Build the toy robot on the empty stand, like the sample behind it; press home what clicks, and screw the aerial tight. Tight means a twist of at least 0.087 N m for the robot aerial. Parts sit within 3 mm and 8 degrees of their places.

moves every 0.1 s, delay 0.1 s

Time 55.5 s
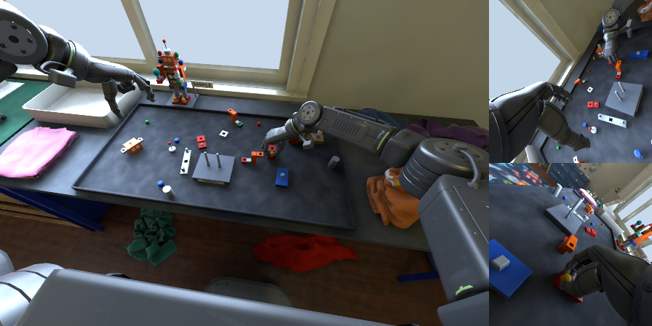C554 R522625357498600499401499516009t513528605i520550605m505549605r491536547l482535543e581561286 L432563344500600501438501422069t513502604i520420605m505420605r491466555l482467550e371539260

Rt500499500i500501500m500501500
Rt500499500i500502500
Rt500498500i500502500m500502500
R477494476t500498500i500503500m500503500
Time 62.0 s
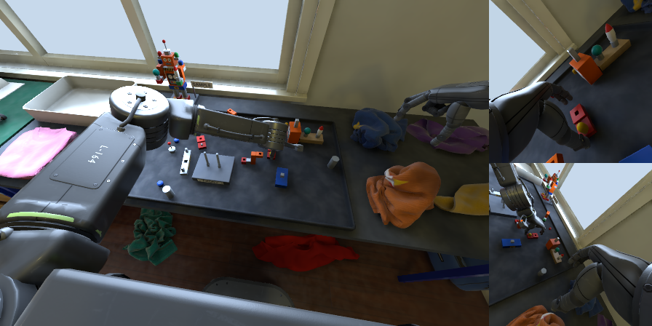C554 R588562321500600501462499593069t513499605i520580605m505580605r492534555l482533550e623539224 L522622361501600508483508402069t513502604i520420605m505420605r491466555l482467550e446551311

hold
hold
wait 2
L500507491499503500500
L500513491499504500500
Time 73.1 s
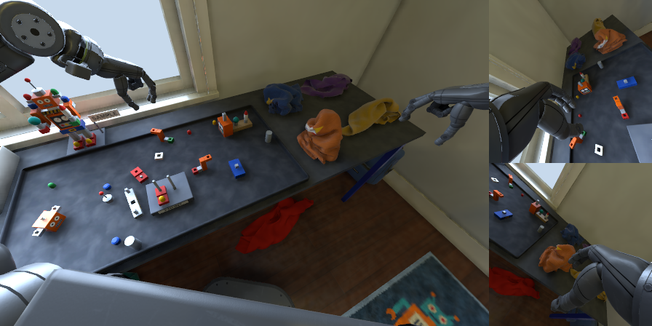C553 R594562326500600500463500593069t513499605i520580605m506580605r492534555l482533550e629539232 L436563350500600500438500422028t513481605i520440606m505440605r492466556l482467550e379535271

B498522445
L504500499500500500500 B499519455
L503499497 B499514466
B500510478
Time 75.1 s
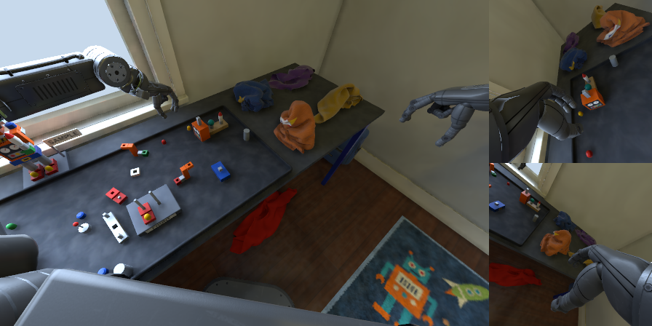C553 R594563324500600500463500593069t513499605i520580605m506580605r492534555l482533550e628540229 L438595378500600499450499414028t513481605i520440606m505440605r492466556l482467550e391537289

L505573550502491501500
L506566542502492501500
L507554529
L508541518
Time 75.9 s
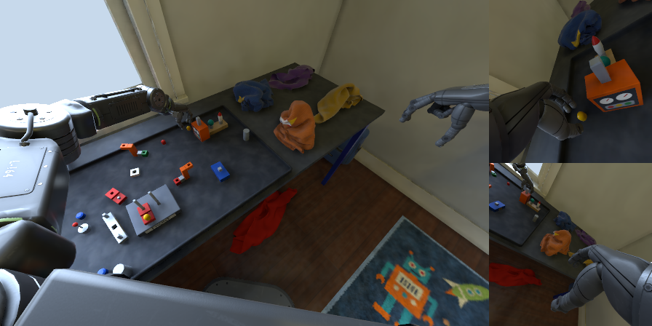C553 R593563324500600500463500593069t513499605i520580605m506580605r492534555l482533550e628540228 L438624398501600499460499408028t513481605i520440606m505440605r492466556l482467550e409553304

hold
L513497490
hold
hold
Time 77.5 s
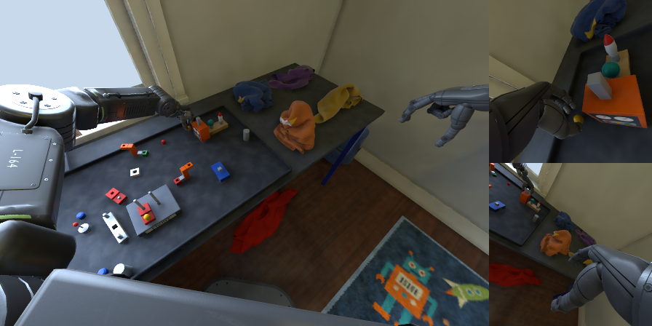C553 R593563324500600500463500593069t513499605i520580605m506580605r492534555l482533550e628540228 L441624397500600500482500402024t513479605i520443606m505443605r492466555l482467550e412546306

L502501494500496499500
L500506494
L500510494500495499500
L501512493t500497500i500504500m500503500
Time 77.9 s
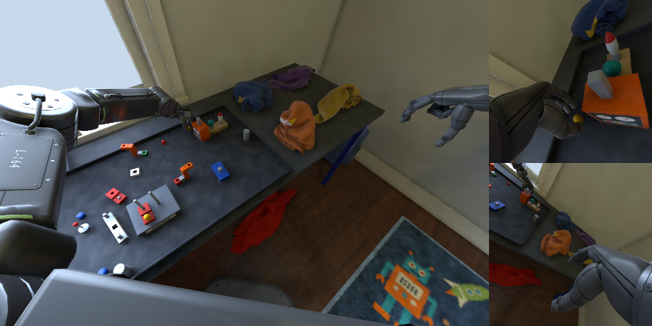C553 R593563324500600500463500593069t513499605i520580605m506580605r492534555l482533550e628540228 L440626398500600499484499401024t513479605i520443606m505443605r492467555l482467550e413547306

L502508493t500495500i500506500m500505500
L503504492t500495500i500506500m500505500
Lt500495500i500507500m500505500
Lt500495500i500507500m500505500
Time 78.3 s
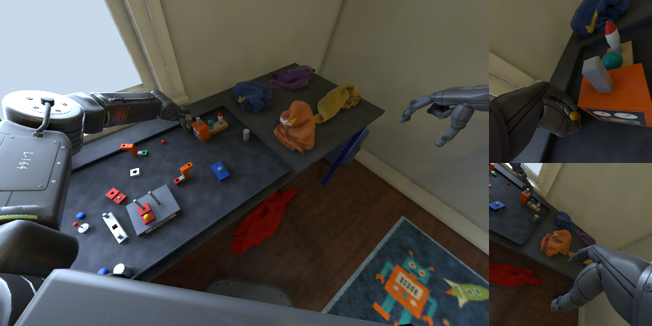C553 R593563324500600500463500593069t513499605i520580605m506580605r492534555l482533550e628540229 L440629398500600500485500401013t513474605i520448606m505448605r492467555l482467550e414549307

Lt500495500m500505500
Lt500497499i499504498m500501499
Lt501492497i498506497m500503498r500500499l500500499
Lt501487495i498508496m499505497r500500497l500500498
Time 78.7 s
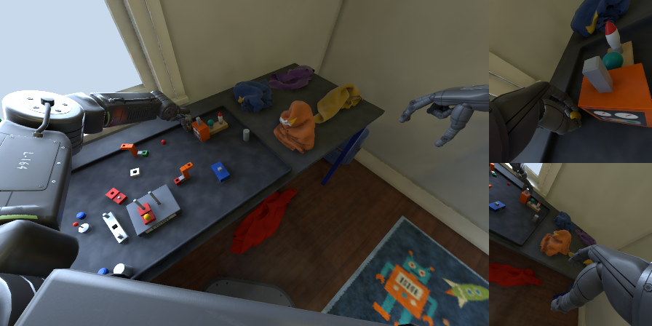C553 R593563324500600500463500593069t513499605i520580605m506580605r492534555l482533550e628540229 L440629398500600500485500401010t513473605i521450606m506450605r492467555l482467550e414549307

Lt501486495l501500498
L503498491i498509498m499506498l501499498
L503491492500498499500r500500498l501499498
L504481492i498509497m500506497r500500498
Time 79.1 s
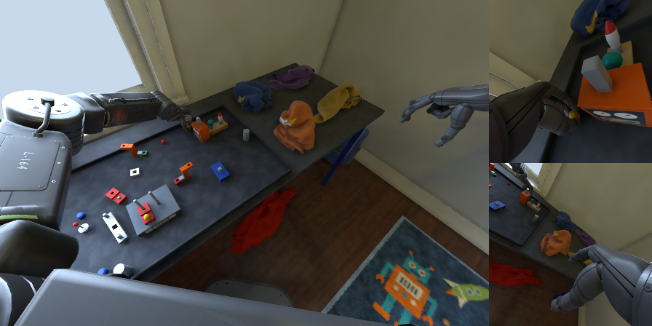C553 R593563324500600500463500593069t513499605i520580605m506580605r492534555l482533550e628540229 L440629398500600500485500401008t512471604i520450606m504450605r492466552l482466547e413549307

L507462491500500500500
Re496492524 L512443488500503500500t502488496r500500498l500500498e500484500
L524431482500508501500
L538430474500513500500
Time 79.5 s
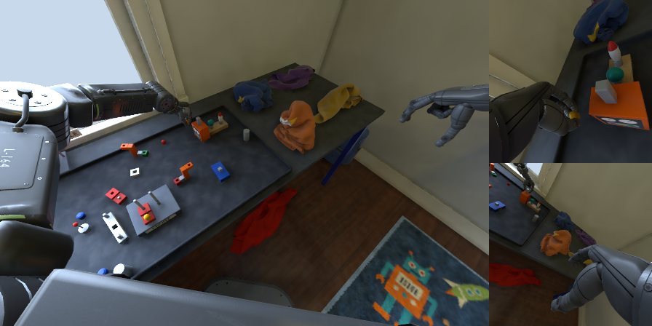C553 R593563324500600500463500593069t513499605i520580605m506580605r492534555l482533550e628540228 L442615397500600500481500402008t512471604i520451606m505451605r492467550l482466545e410541304

L554438466500519500500m500505498r500499498l500500498
L565449460500524500500e506488502
L573463456500528500500e512493506
L579475453500531500500e517499510
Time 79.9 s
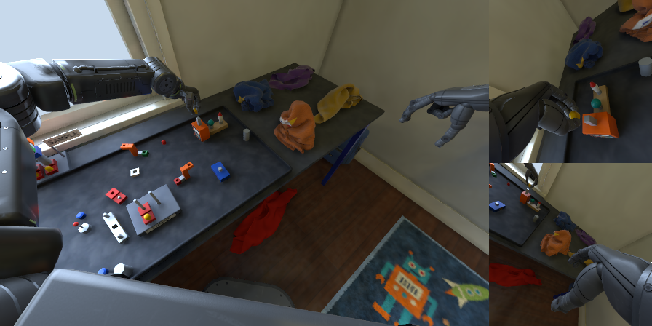C553 R594563324500600500463500593069t513499605i520580605m506580605r492534555l482533550e628539229 L459598387500600501460501408008t512471604i520451606m505451605r492466548l482466543e408531302

L582486451499533500500r500499499l500499500e522506514
L583495450499533501500e526512517
L583502450499533501500e532515520
L583509450500533500500e534521521
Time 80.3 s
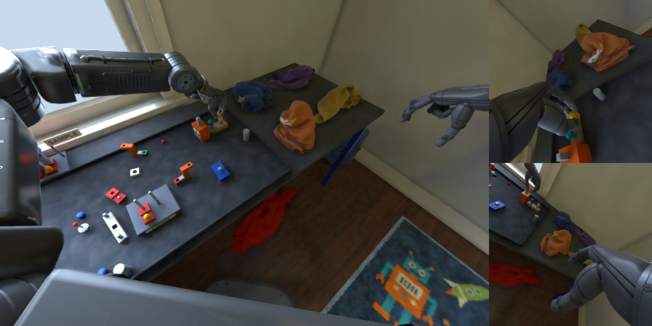C553 R593563324500600500463500593069t513499605i520580605m506580605r492534555l482533550e628539229 L483595373499600501431500427008t512471604i520451606m505451605r492465547l482465543e413529304

L582515450500533500500e540526523
L580521451500532500500e542530522
L573525455500529500500e543536521
L563527461500525499500e540538518
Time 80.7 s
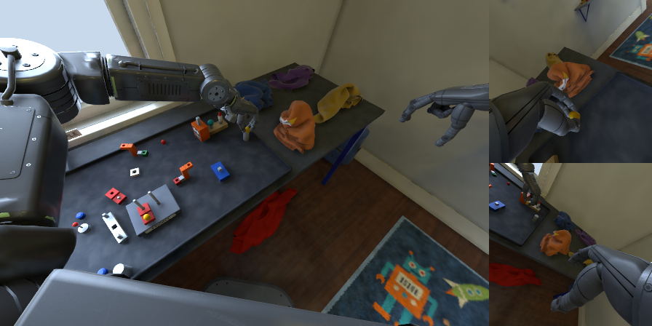C553 R593563324500600500463500593069t513499605i520580605m506580605r492534555l482533550e628539228 L506600359499600501411500454008t512471604i520451606m505451605r492465547l482465543e424532310

L547527470499519499500
L533523478500513499500
L519517485500507500500
L511511490
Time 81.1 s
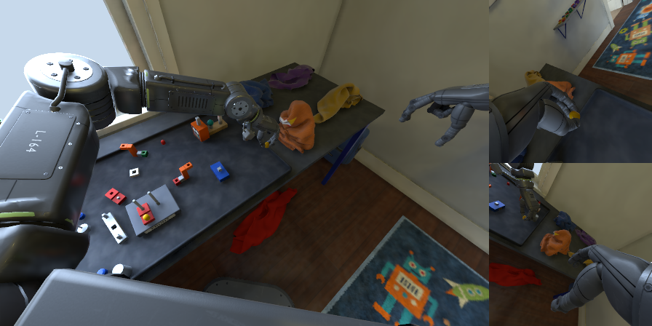C553 R593563324500600500463500593069t513499605i520580605m506580605r492534555l482533550e627539228 L518607352500600500404500471008t512471604i520451606m505451605r492465547l482465543e432538312

hold
hold
hold
hold
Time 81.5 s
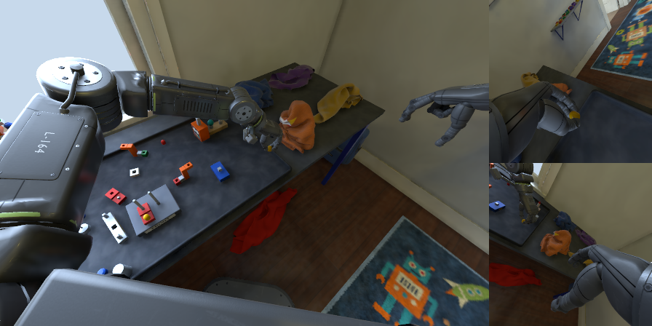C553 R593562324500600500463500593069t513499605i520580605m506580605r492534555l482533550e628539228 L519609351500600500404500472008t512471604i520451606m505451605r492465547l482465543e433539313

hold
B500501506
B499503516
B498505529
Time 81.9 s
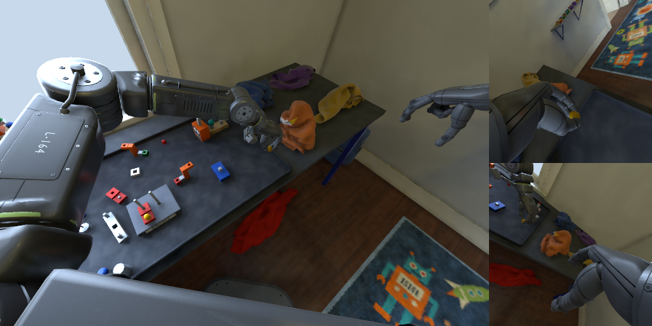C553 R593563324500600500463500593069t513499605i520580605m506580605r492534555l482533550e627539228 L519609351499600500404500472008t512471604i520451606m505451605r492465547l482465543e432539313

B497507541
B496508552
B495509561
B494510569
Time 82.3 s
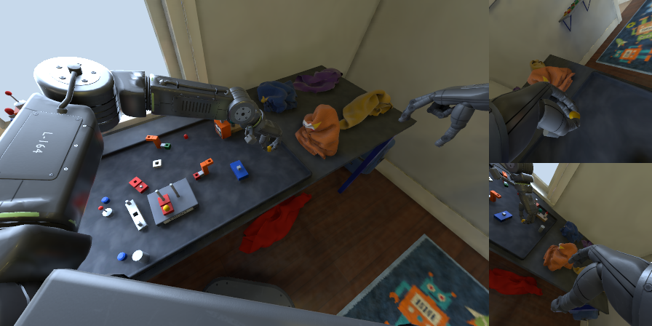C553 R592563323500600500463500593069t513499605i520580605m506580605r492534555l482533550e627539227 L518609350500600500404500472008t512471604i520451606m505451605r492465547l482465543e432538312

B494512575
B493512580
B492512583
B491511584
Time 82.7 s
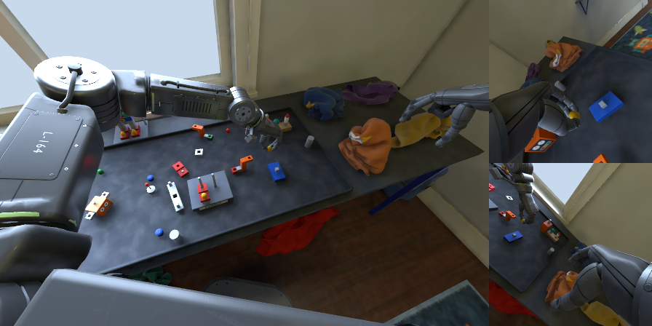C553 R593562324500600500463500593069t513499605i520580605m506580605r492534555l482533550e627539229 L519609351500600500404500471008t512471604i520451606m505451605r492465547l482465543e433539313

B490510584
L502502501 B489509581
B491511572
B494511563
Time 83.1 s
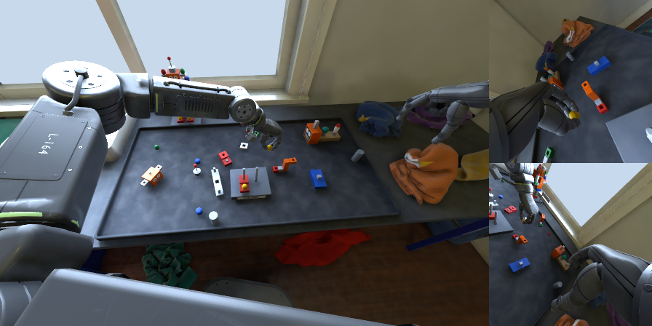C552 R592562328499600500463500593069t513499605i520580605m506580605r492534555l482533550e625538237 L518608355499600501404499471008t512471604i520451606m505451605r492465547l482465543e432541319

L497503503 B497510555
B499509547
L499502503 B500507537
B501505525
